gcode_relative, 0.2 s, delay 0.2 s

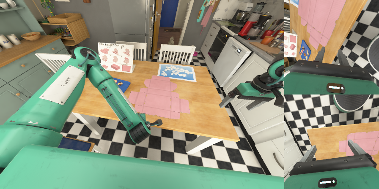R 423 -394 323, 0 0 -100, 0 100 0, 110. L 406 35 127, 64 2 -77, -76 -14 -63, 45. Base. Head 6 49. Camera 132 6 685, 65 7 -75, 11 -99 0

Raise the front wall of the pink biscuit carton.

T2 G91 G1 X-6.3 Y2.6 Z-14.7 A1.5 B-1.8 C-4.6 S44.7
